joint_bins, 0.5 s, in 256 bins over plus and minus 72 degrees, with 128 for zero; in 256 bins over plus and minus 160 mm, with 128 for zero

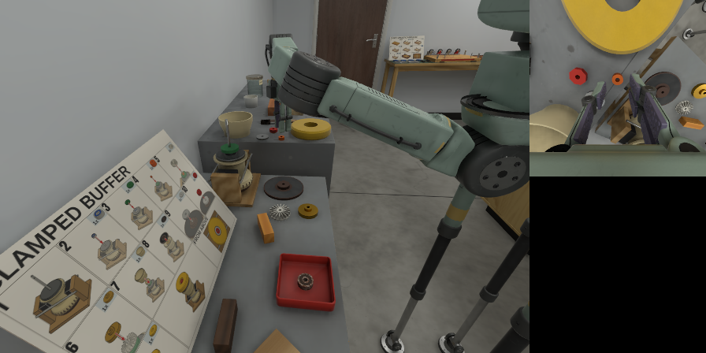R joints 5 112 89 83 68 94 63, 597 -419 157, 0 1 -100, -48 88 1, 38. Torso joints 612. Camera 620 438 470, 4 -85 -52, -100 -3 -4

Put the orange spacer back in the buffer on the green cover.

128 127 129 129 129 127 127 80 128
